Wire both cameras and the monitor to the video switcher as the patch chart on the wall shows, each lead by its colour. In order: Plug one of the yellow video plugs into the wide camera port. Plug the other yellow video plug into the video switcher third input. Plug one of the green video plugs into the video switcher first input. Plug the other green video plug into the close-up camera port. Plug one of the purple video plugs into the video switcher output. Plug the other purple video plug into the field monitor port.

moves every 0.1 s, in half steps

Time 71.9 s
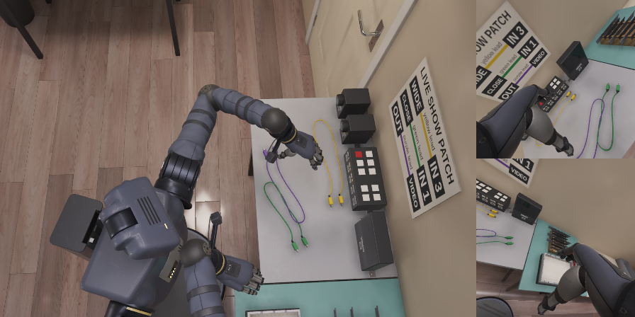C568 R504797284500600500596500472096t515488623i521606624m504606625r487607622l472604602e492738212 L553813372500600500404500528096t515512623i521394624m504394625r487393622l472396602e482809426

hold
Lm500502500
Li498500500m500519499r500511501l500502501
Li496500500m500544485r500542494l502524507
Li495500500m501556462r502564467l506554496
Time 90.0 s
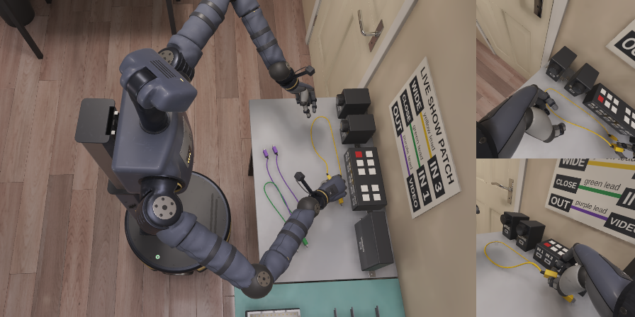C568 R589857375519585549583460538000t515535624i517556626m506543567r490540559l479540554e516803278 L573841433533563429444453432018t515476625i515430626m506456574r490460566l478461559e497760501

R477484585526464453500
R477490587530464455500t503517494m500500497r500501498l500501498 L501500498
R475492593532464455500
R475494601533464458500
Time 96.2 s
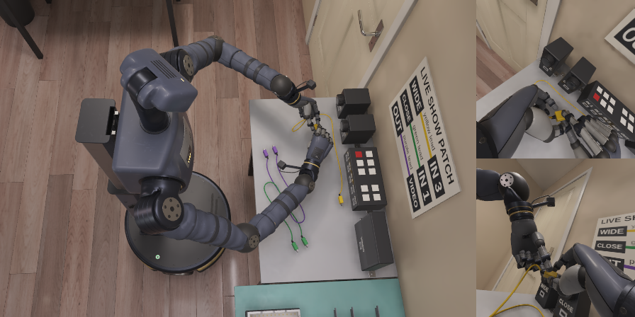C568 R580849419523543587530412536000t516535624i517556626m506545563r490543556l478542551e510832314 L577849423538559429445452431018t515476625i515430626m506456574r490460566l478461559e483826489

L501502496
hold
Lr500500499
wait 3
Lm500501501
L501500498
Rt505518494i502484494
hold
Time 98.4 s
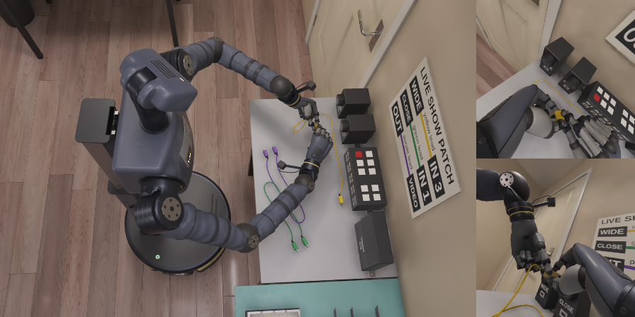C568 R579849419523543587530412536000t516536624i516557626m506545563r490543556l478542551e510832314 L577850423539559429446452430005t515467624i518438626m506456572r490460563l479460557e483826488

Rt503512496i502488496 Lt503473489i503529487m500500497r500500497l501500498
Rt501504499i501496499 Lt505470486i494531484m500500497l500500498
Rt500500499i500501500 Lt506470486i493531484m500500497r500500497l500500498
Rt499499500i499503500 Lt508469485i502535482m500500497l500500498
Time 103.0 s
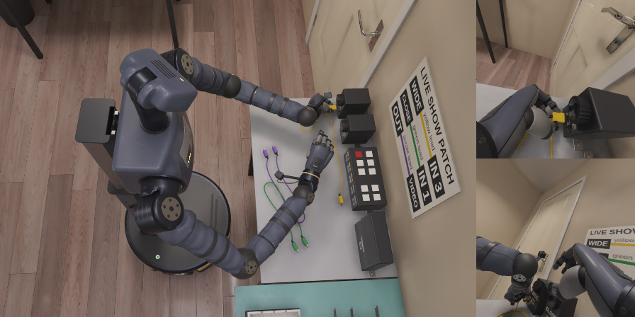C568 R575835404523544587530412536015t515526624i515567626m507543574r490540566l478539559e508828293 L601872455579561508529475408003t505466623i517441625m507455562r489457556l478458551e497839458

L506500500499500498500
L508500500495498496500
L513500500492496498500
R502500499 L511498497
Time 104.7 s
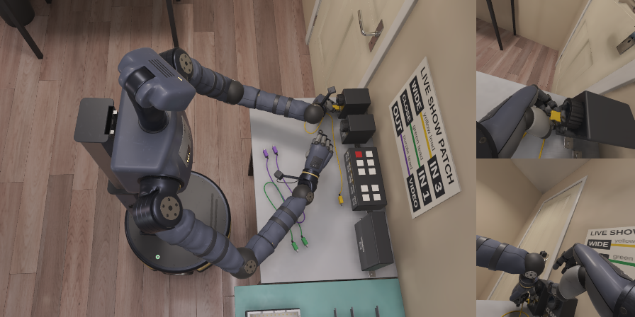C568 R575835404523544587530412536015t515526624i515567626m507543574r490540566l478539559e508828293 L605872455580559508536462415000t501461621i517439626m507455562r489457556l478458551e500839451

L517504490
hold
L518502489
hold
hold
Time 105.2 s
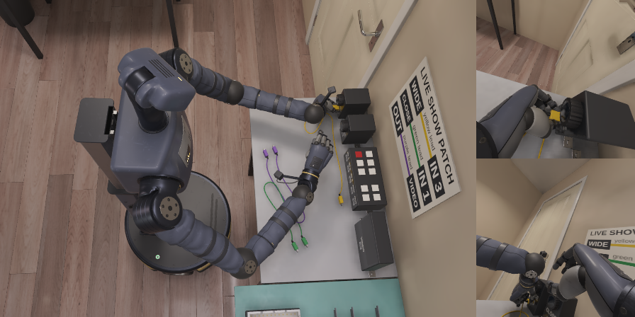C568 R575835404523544587530412536015t515526624i515567626m507543574r490540566l478539559e508828293 L605871455580559508536462415000t501461621i518438626m507455562r489457556l478458551e500840451

L506502495512512501500
L496502501526518505500
R504502501 L495504503519512506500t517470486i505538480
L497502503508506502500
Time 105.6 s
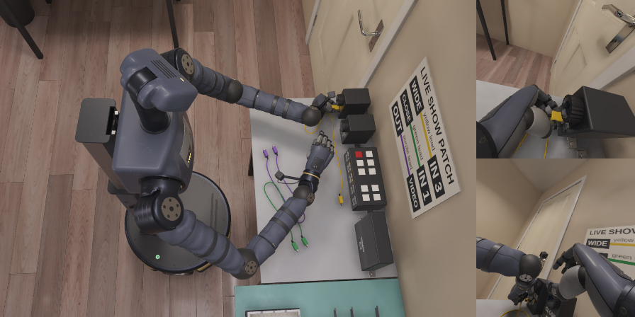C568 R576835403523543587530412536015t515526624i515567626m507543574r490540566l478539559e508828293 L604872455579560508530473409001t503463622i518439626m507455562r489457556l478458551e499840453

hold
hold
L498502501
L498502499
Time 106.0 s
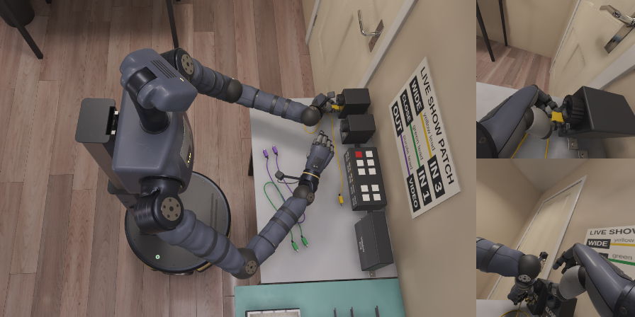C568 R575835404523544587530412536015t515526624i515567626m507543574r490540566l478539559e508828293 L604872456579560508529473408002t503465622i518440626m507455562r489457556l478458551e498840453

hold
hold
R510510474498502501500t500501500i500496499 L498500501t515469488i504532484m500500501r500500501l501501501
R522522446494508505500t500508499i501490498m500500499r500500499l501500499 Lt513485496i501516493m500501505r500500503
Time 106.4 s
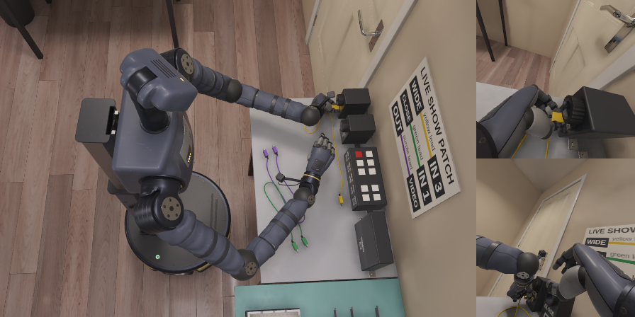C568 R577837400524545586531413537013t515527624i515565625m507543574r490540566l478539559e508827292 L604872456579560508529473408003t503465623i518441626m507455563r490458556l478458551e498840453

R532528418486518513500t500502500i500496499m499500500r500500501l501500500 L498500501502500501500t512504501i499497499m500502510r501502508l501503505
R537528400479526521500t500509498i501492498m500500498r500500498l501500499 Lt512511502i498489500m500500508r500501506l501502508
R540524393475534528500t500497501i499505501m500500501r500500501l500500501 Lt512511501i497488499m500500507
R541524395473540534500 L498496501t508509500i498490500m500500504r500500502l500500504
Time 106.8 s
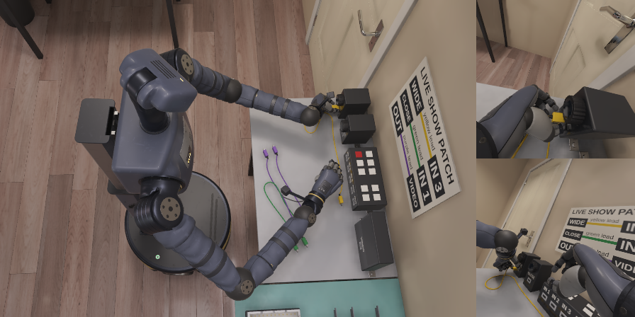C568 R586843377532563571555427540006t515531623i516561624m507543573r490540565l479539559e505821278 L604872456579560508529474408018t516476624i515431625m507456572r490459563l479461559e498840453

R542526400474542540500 L480484496t502503500i499497500m499500504r500500503
R540530405475544543500 L460468493498504499500t499500500m499500503
R539536416478546546500 L441452487496520501500i500502500m500500501r500500502e447510553
R540546426483544545500i500501500 L432442482491540502500t498498500r500501501
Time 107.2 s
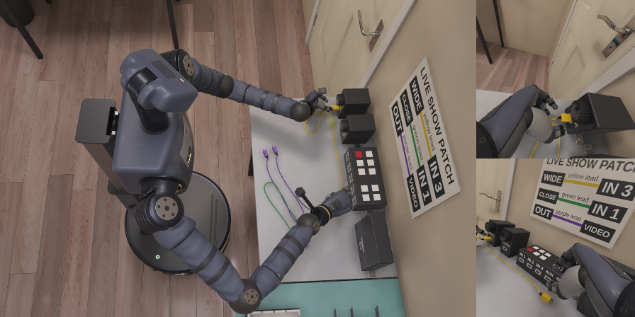C568 R594852356527583549586457526012t515528624i515565625m507544574r490540566l479539560e508805268 L594863453579561498519472406020t516477624i515429625m506457575r490459566l479461559e491842460

R537558452487534538500 L442448477488552505500t499499500m500500499
R531564480492524527500 L458456473486558506500i500501500
R521554498496514515500e522508533 L470462468488562507500e461468576
R511536505e512510524 L475462466488562507500e474458574
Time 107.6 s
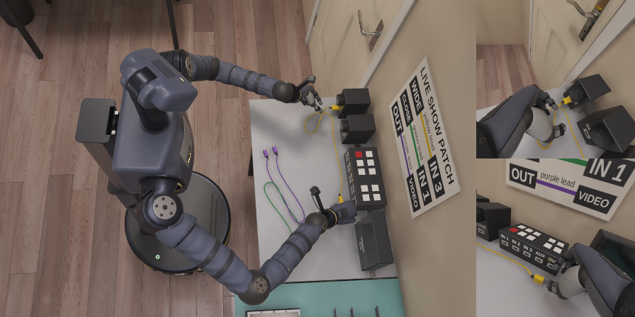C568 R600865352518589541596474513012t515528624i515565625m507544574r490540566l479539560e514802274 L584854445567562460480463409018t515476624i515430625m506457574r490460566l479461559e479839476

R505516506e505508512 L473460463489562509500e485454564
L471460462489560509500e494454555
R499498504 L471458462491552510500e502458542
L472458461493540508500e509468528
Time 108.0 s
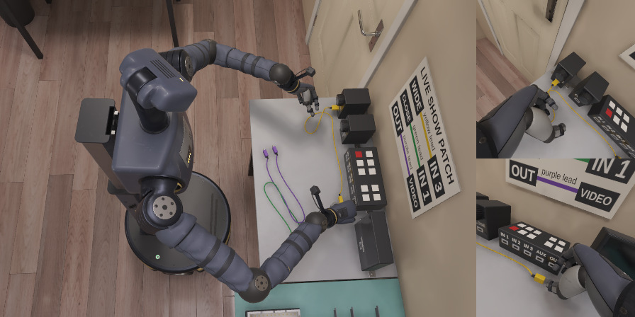C568 R600866352519589541596474513012t515528624i515565625m507544574r490540566l479539560e515803275 L576845436540563433449455427018t515476624i515430625m506457574r490460566l479461559e477829488

L478468469496524505500
R500500500 L485478481499512502500
L492490491
hold
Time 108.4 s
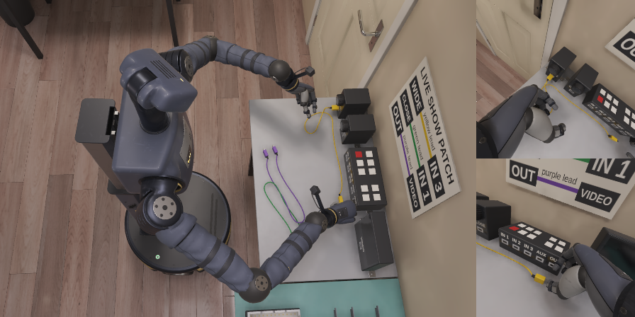C568 R600866352519589541596474513012t515528624i515565625m507544574r490540566l479539560e515803275 L573841432533563430444453432018t515476624i515430625m506457574r490460566l479461559e478827490

L500500500
hold
R499502502
R502516507
R506534514
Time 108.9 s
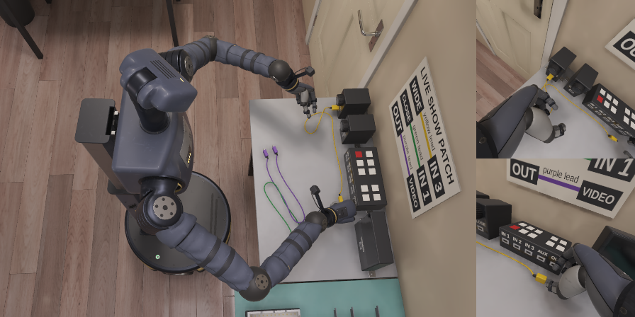C568 R601868354519589541596474513012t515528624i515565625m507544574r490540566l479539560e515804276 L573841432533563430444453432018t515476624i515430625m506457574r490460566l479461559e478827490

R509546519500502500500
R510548522
R508536517
R504520507
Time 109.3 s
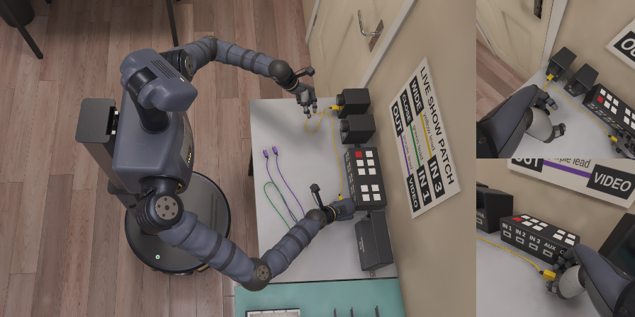C568 R603877358519589540596474512012t515528624i515565625m507544574r490540566l479539560e515811283 L573841432533563430444453432018t515476624i515430625m506457574r490460566l479461559e478827490

R502510501 L499500498
hold
hold
R499500502 L499500502
hold
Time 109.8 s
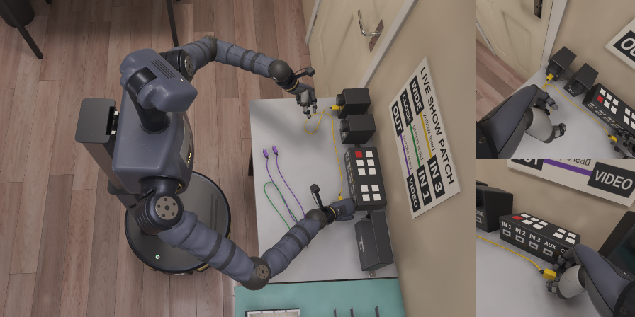C568 R603878358519589540596474512012t515528624i515565625m507544574r490540566l479539560e515812284 L573841432533563430444453432018t515476624i515430625m506457574r490460566l479461559e478827490

R499500502
hold
hold
R500502500t500506500i500496500
L500498500
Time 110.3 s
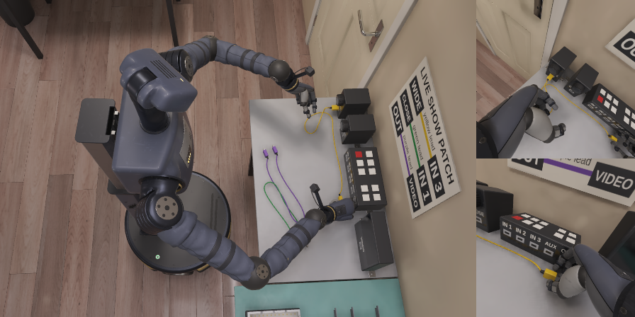C568 R603878358519589540596474512009t515530625i515564625m507543574r490540566l479539560e515812284 L573841432533563430444453432018t515476624i515430625m506457574r490460566l479461559e478827490

Ri501495500
Rt500505500i501495500
Rt500505500i501495500
Ri500495500 L500500500
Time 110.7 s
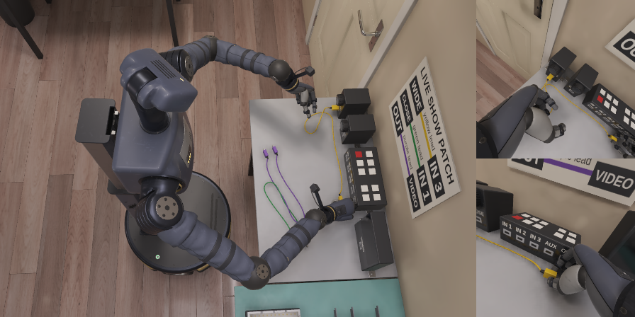C568 R603878358519589540596474512002t515535625i516560626m506543574r490540566l479539560e515812285 L573841432533563430444453432018t515476624i515430625m506457574r490460566l479461559e478827490

Rt500504498i500496498r500500499
R500496500t501510496i502490496m500500497r500500497l500500498
R499470502499498498500t502516493i503484493l501500497
R495440509500494494500t502517494m500500497r500500497
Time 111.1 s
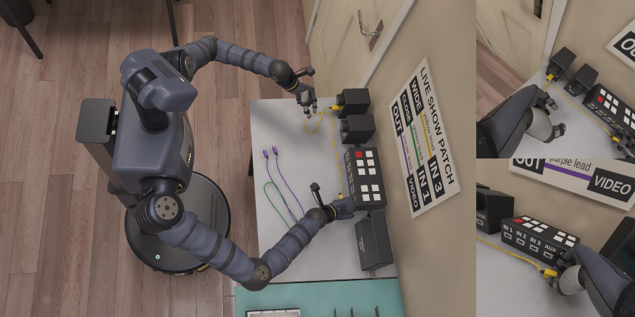C568 R603873358520589540595473514000t515536624i516558625m507544572r490540564l479539558e516811283 L573841432533563430444453432018t515476624i515430625m506457574r490460566l479461559e478827490

R483422537506482479500m500500497r500500497l501501497e494486477
R470420568510466465500m500500497r500500497e483514487
R461440591515456456500m500500497r500500497l500500498e473552507
R458462600518454451500m500500497r500500497l500500498 L500502500
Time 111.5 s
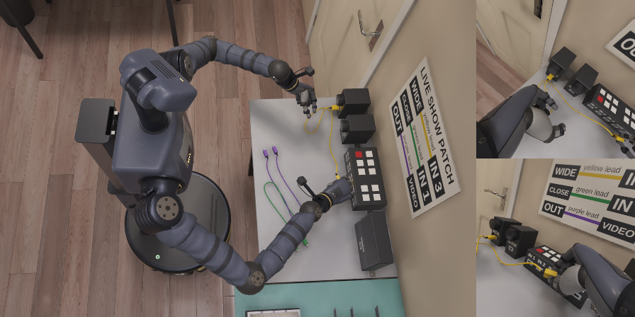C568 R596858375531578554578447533000t515536624i516558625m507544568r490540560l479540555e512814281 L573841432533563430444453432018t515476624i515430625m506457574r490460566l479461559e478827490

R454478607524452453500
R453486611529452456500m500500497r500501497l500501498
R452490613530456461500
R454488616528462469500m500500497l500501498
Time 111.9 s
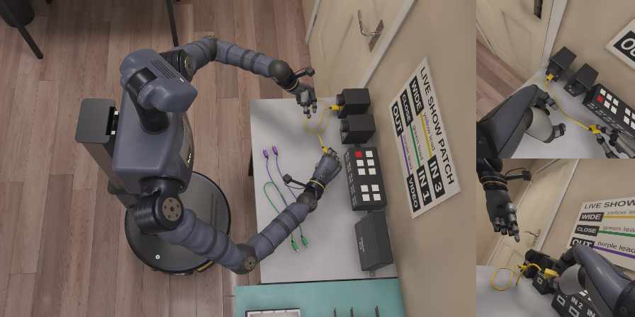C568 R586853400529555579543419540000t515536624i516558625m507544565r490541557l478541553e507830297 L573841432533563430444453432018t515476624i515430625m506457574r490460566l479461559e478827490

R459486605523472478500
R467484586517482486500m500501498r500501499
R477484558508490494500
R485488537502496499500 L498500499
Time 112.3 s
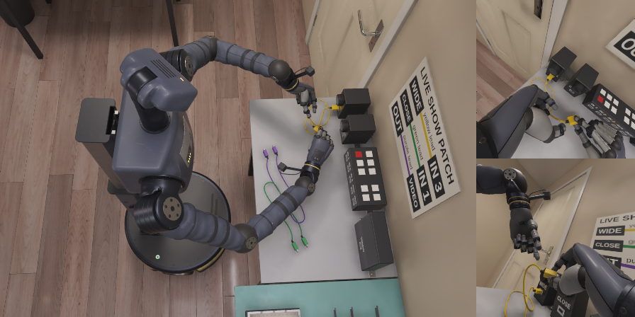C568 R580850418523544587530412536000t515536624i516558625m507545563r490542557l478541551e508833314 L573841432533563430444453432018t515476624i515430625m506457574r490460566l479461559e478827490

R493494517r499501499l500501499
hold
hold
hold
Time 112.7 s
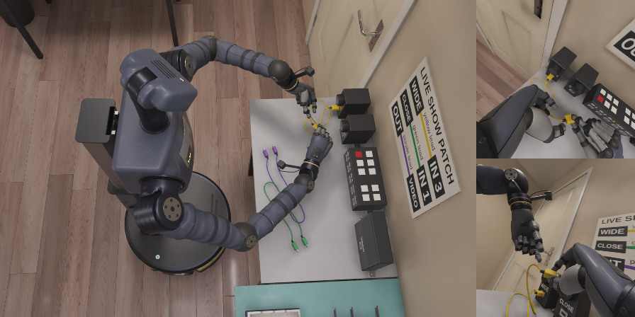C568 R579849419523544587530412536000t515536624i516558625m507545563r490542556l478542551e508833315 L573841432533563430444453432018t515476624i515430625m506457574r490460566l479461559e478827490

B500500495
B500500482
B500500464
L501498496 B500500449
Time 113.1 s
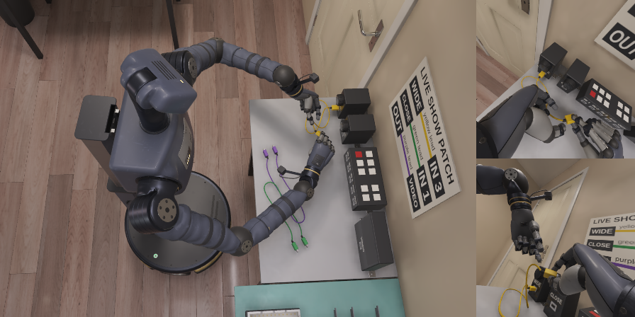C568 R582849409530544585533412534000t515536624i516558625m507545563r490542556l478542551e505833311 L577841422528563427439453436018t515476624i515430625m506457574r490460566l479461559e484827488

R500500494 L502498494 B500500441
B500500439
B500500444
R499498502 B500500455
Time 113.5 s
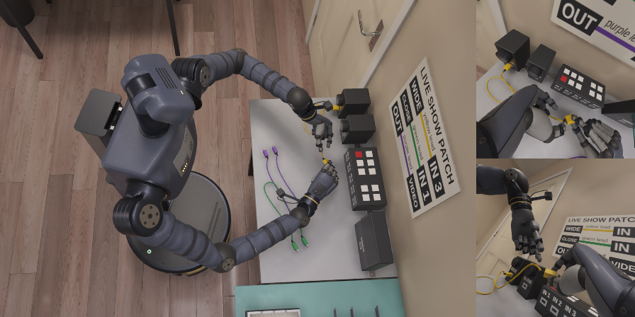C568 R585849381544544578538412528000t515536624i516558625m507545563r490542556l478542551e492833299 L583841395514563424428453448018t515476624i515430625m506457574r490460566l479461559e504827477

B500500470
L499500502 B500500488
R500500506 L499500504
hold
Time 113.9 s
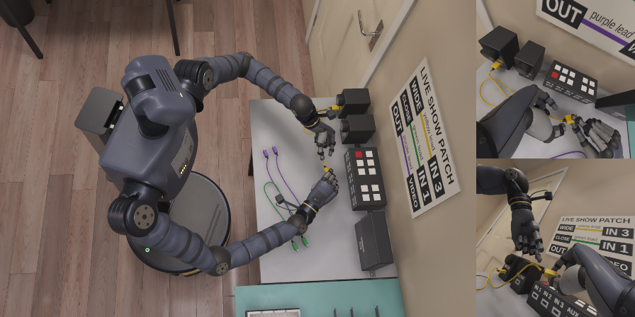C568 R586849376547544577539412526000t515536624i516558625m507545563r490542556l478542551e487833296 L583841390512563423426453451018t515476624i515430625m506457574r490460566l479461559e509827473

hold
hold
hold
hold
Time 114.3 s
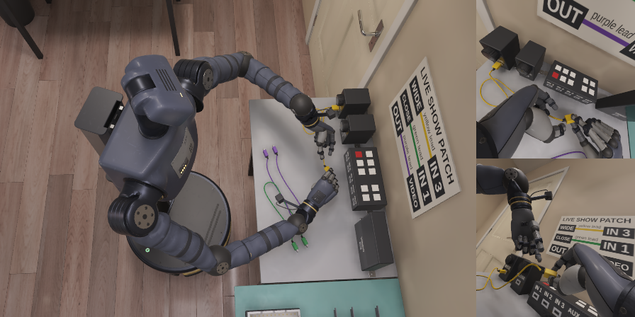C568 R586849376547544577539412526000t515536624i516558625m507545563r490542556l478542551e488833297 L583841390512563423426453451018t515476624i515430625m506457574r490460566l479461559e509827473

hold
L504512493492500506500
L508526481482500511500
L509534469482500513500
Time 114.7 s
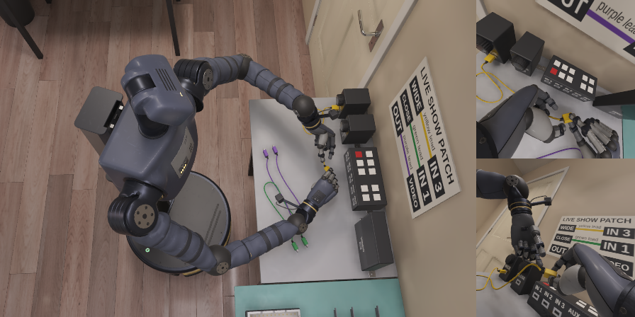C568 R586849376547544577539412526000t515536624i516558625m507545563r490542556l478542551e488833297 L584845388508557418429445455018t515476624i515430625m506457574r490460566l479461559e509829472

Rt503516494i502486495r500501500 L509534463485500510500
L506524466490500505500
L500514477
L499506489
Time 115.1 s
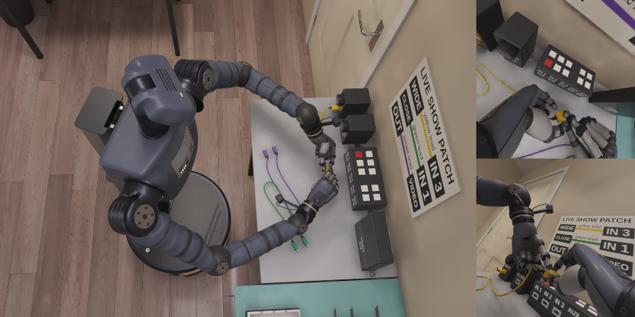C568 R586849376547544577539412526000t515536624i516558625m507545563r490543556l478542551e488833297 L585850381506552415432440458018t515476624i515430625m506457574r490460566l479461559e509833466

L499502496
hold
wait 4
L499500502
hold
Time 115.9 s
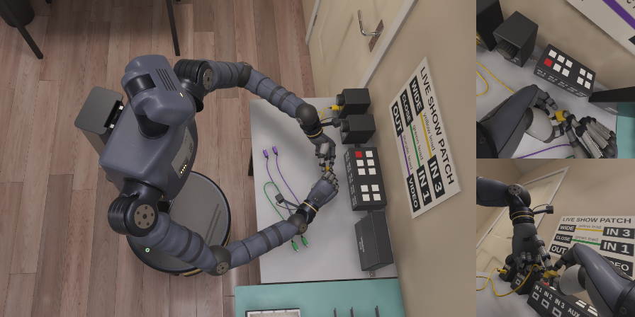C568 R586849376547544577539412526000t515536624i516558625m507545563r490543556l478542551e488833297 L585850381506552415432440458018t515476624i515430625m506457574r490460566l479461559e509833466

hold
Lm500499501
hold
L499498498501496502500t500495500i500505500
L497498495505490504500
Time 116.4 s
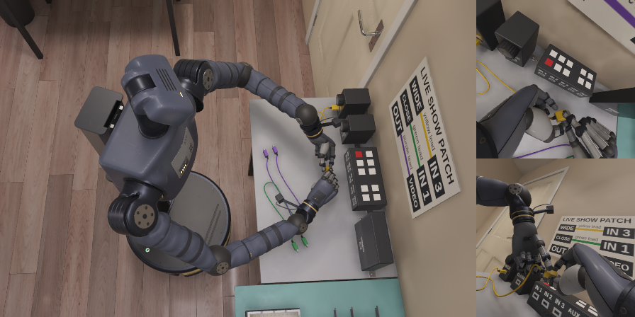C568 R586849376547544577539412526000t515536624i516558625m507545563r490543556l478542551e488833297 L585850381507553415433440456016t515474624i515432625m506456575r490460566l479461559e509833466

L497498495505490504500i500505500m500501500
Lt500496500i500505500
Lt500496500i500505500
Lt500496500i501505500
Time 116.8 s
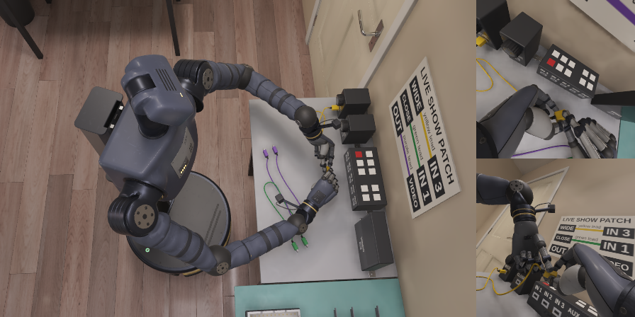C568 R586849376547544577539412526000t515536624i516558625m507545563r490543556l478542551e488833297 L585849381510555417435440453008t515470624i515437626m506457575r490460566l479461559e510833464

Lt500498500i500501500
Lt501492498i502510497m500500499r500500499
Lt501483495i503519494m500500497r500500497l500500497
Lt502476491i504525490l501500497
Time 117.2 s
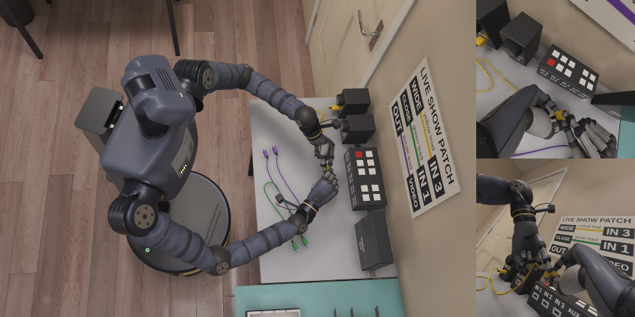C568 R586849376547544577539412526000t515536624i516558625m507545563r490543556l478542551e488833297 L585850381510555417435440453006t515469624i516439626m506457573r490460564l478461558e510833464

Lm500500497r500500497
Lm500500497r500500497l501499498
Rt501509497i501492497 Lt503470487i506531485m500500497l501500498
Rt500501500i500499500 Lt504467485i507534483m500500497r500500497l500500498
Rt500499500i500501500 Lt504466484i507534482m500500497r500500497l500500498
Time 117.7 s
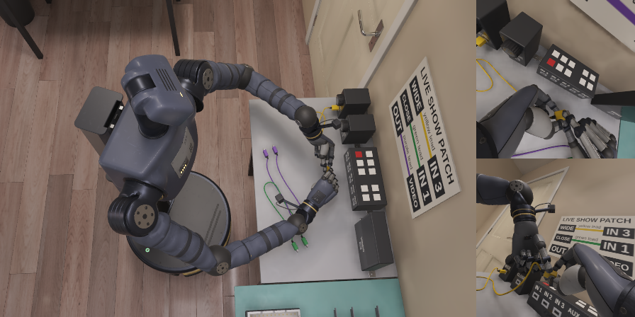C568 R586849376547544577539412526001t515536624i516558625m507545563r490543556l478542551e488833296 L585850381510555417435440453005t515468624i516439626m506456569r490460561l479460555e510833464

Rt500497500i500503500 Li507535482m500500497l500500498
Rt500497500i500503500 Lm500500497r500499497l500499498
Rt500494500i499506500m500500502r500499502l500499501
Rt500494500m500498504r500498504l500499503 L500498500t504466484m500500497l500499498
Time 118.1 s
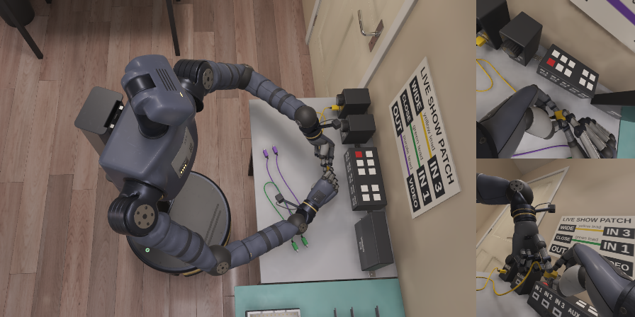C568 R586849376547544577539412526007t515532624i516562625m507545563r490543556l478542551e488833297 L585849381510555417435440453005t515468624i515439626m506456566r490459558l479459553e510833464

Rm500499507r500497505l500498503
Ri500502500m500500505r500499506l501498506 Lm500499498r500499499l500499499
Rm500500503l501499503
Rm499500502r500500504
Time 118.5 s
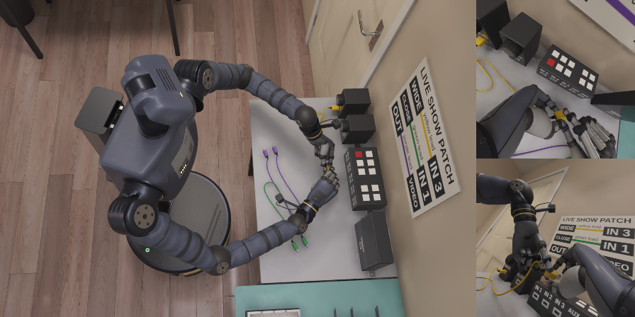C568 R586849376547544577539412526013t515527624i515567625m507544570r490541563l478540556e488833297 L585849381510555417435440453005t515467624i515439626m507455564r490458557l478458551e510833464

Rm499500502l500500502 Lm500499499r499499499
R493494490m500500502r500500502
R480482469m500500502r500500502
R466470444m500500502l501500501 L503508497503494497500
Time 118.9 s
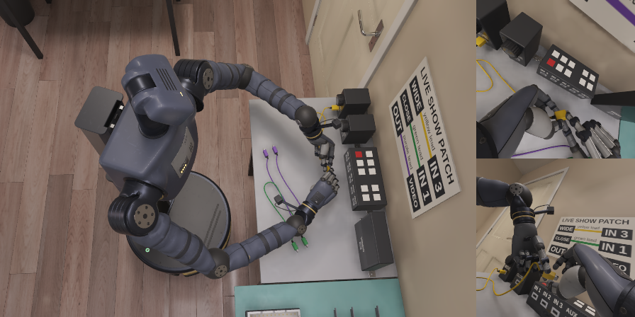C568 R584848373547544576539412526013t515527624i515567625m506543572r490540565l478540558e486834292 L585849381510554417435440453006t515467624i515439626m507454563r490457556l478458551e510833464

R450458421m500500502l501500501 L509524492508486494500
R439454409m500500502 L509536490514474489500
R433456408 L509536490520460483500
R433460410 L505534489525452480500
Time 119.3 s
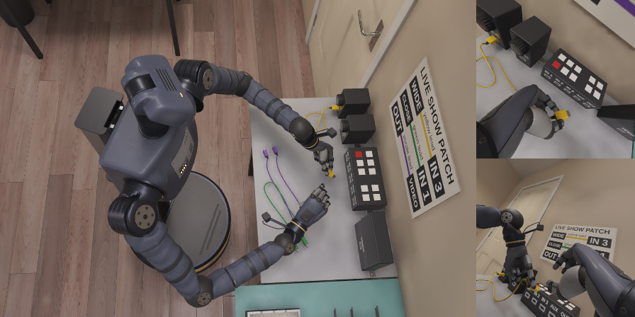C568 R571838354547544576540412526013t515527624i515567625m506543574r490540566l479539559e473831271 L588856380530561426442450436006t515467624i515439626m507454563r490457556l478458551e508839457

R431462409 L504530487528450481500
R428464410 L506528487530450484500e508526415
R428464410 L508528486531450486500e518516409
R433466416 L512528487532448491500e521508398
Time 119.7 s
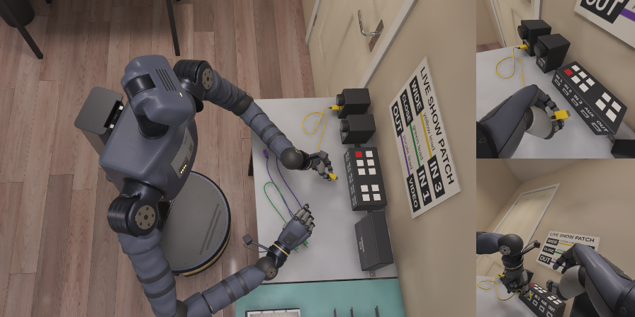C568 R555830334547544576540412526013t515527624i515567625m506543574r490540566l479539559e456823254 L591863378560568458466474410006t515467624i515439626m507454563r490457556l478458551e509845439

R442470427 L517528486533448493500e526498391
R454476443 L524528488530454496500e531486394
R471484462 L536530492525462499500e533476408
R485492479 L539528495518474501500
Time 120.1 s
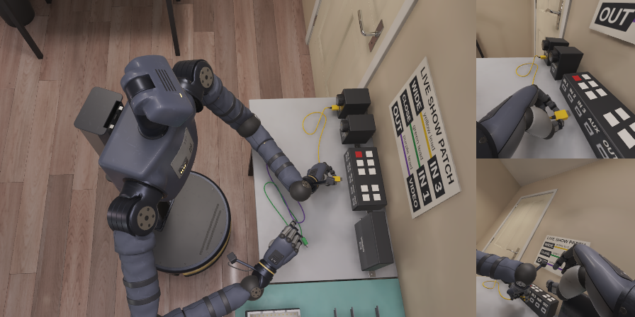C568 R544825321547544576540412526013t515527624i515567625m506543574r490540566l479539559e443815246 L597870377571571497499496400006t515467624i515439626m507454563r490457556l478458551e516842416

L533520501
L520510504
R499498502 L508504502
hold
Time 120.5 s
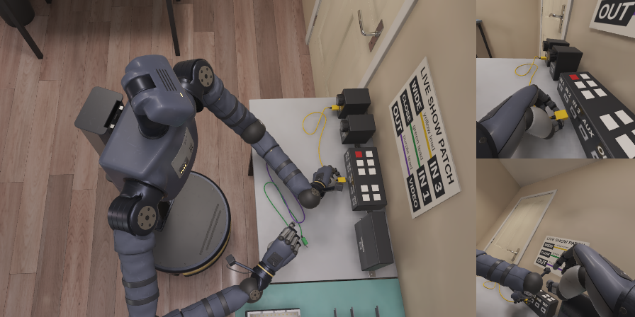C568 R544824320547544577539412526013t515527624i515567625m506543574r490540566l479539559e442815245 L602873377570571503504500400006t515467624i515439626m507454563r490457556l478458551e518839411

hold
hold
L499500502
hold
